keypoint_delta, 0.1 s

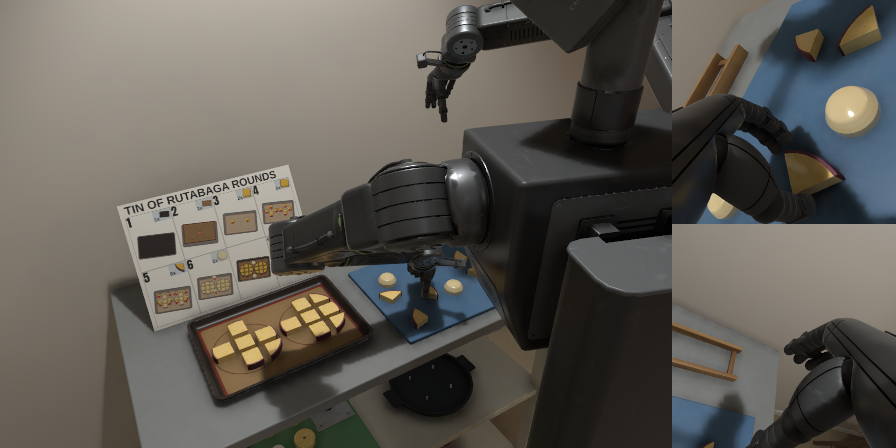R 199 352 1044, 0 100 0, -13 0 99, 81, tips 13 -10 103, 18 89 104, 3 90 105, -11 90 102, -24 88 86. L 173 746 940, -1 100 0, -14 0 -99, 45, tips 12 -11 104, 20 -68 106, 5 -68 105, -8 -33 56, -18 -33 50. Base. Camera 781, -3 51 86, 100 6 0

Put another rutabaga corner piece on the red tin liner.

R500500500500500500500500500 L500506499500500497501499506t500500500i500500500m500500500r500500500l500500499 B500500500
